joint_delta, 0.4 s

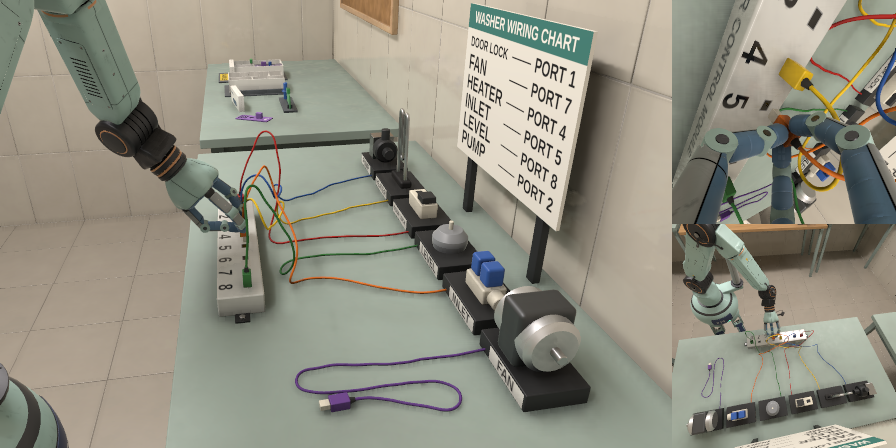R joints -46 23 123 -83 42 137, 408 241 82, 61 -21 -77, 72 -26 64, 7, tips 0 -5 142, 14 6 146, -14 5 146. Torso joints 259. Base. Camera 107 -636 536, 45 78 -45, 87 -50 0

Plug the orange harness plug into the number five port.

R502513498495495508493t500504498i474494484m527494484 B500500500
